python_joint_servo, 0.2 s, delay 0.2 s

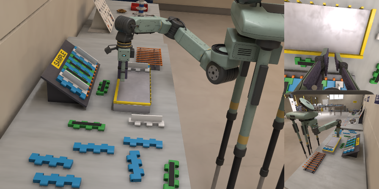R joints 51 105 -74 107 -71 100 49, 675 39 119, 0 0 -100, -18 98 0, 16. Torso joints 618. Base. Camera 475 1419 769, 7 -88 -47, -99 -11 7
arm.servo_j([0.898, 1.832, -1.291, 1.869, -1.235, 1.751, 0.859])
arm.gripper.move(0.016)
torso.move(0.618)
base.move(0.000, 0.000, 0.000)

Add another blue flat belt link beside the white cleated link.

arm.servo_j([0.899, 1.832, -1.291, 1.870, -1.235, 1.751, 0.859])
base.move(0.008, 0.077, 0.030)
